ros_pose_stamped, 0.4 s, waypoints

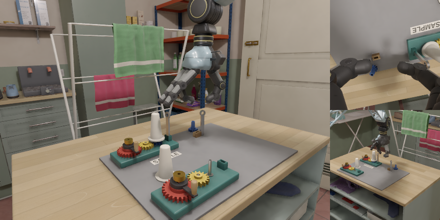R 740 -294 1012, 3 4 -100, 63 77 5, 44, tips 0 -35 158, 30 124 157, 0 32 160, -30 121 160. Camera 502 322 1163, 50 -83 -26, -86 -51 -3
pose: {position: {x: 0.7404, y: -0.2941, z: 1.0117}, orientation: {x: 0.335, y: 0.942, z: 0.025, w: 0.006}}
gripper: {position: 0.0440}
thumb: {thumb_x: 0.0000, thumb_y: -0.0352, thumb_z: 0.1583}
index: {index_x: 0.0303, index_y: 0.1242, index_z: 0.1571}
middle: {middle_x: 0.0000, middle_y: 0.0320, middle_z: 0.1597}
ring: {ring_x: -0.0303, ring_y: 0.1209, ring_z: 0.1604}

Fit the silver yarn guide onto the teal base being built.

pose: {position: {x: 0.7558, y: -0.3602, z: 0.9906}, orientation: {x: 0.342, y: 0.939, z: 0.027, w: 0.011}}
gripper: {position: 0.0445}
thumb: {thumb_x: 0.0000, thumb_y: -0.0360, thumb_z: 0.1587}
index: {index_x: 0.0303, index_y: 0.1236, index_z: 0.1578}
middle: {middle_x: 0.0000, middle_y: 0.0326, middle_z: 0.1596}
ring: {ring_x: -0.0303, ring_y: 0.1246, ring_z: 0.1566}
